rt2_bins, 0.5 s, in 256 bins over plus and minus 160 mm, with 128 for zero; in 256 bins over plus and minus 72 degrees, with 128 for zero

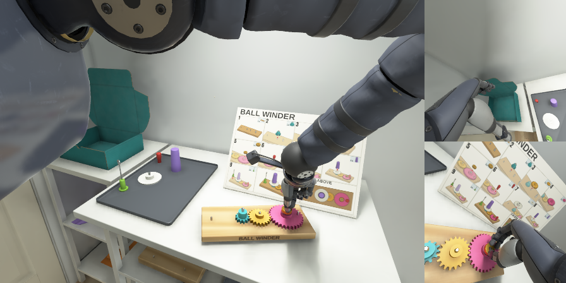R 329 -498 72, 1 -1 -100, 89 -45 1, 7, tips 15 34 124, 23 56 124, 6 56 124, -10 40 66, -22 39 59. L 607 34 550, 0 0 -100, -100 0 0, 96, tips 15 12 123, 21 -106 124, 4 -106 125, -13 -107 122, -28 -104 102. Camera -181 -282 476, 92 -1 -39, -1 -100 0

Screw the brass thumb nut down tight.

0 127 128 121 128 128 128 255 130 142 123 127 122 126 128 121 125 128 128 126 129 129 126 125 132 128 128 128 128 0 128 128 128 128 128 128 128 128 128 128 128 128 128 128 128
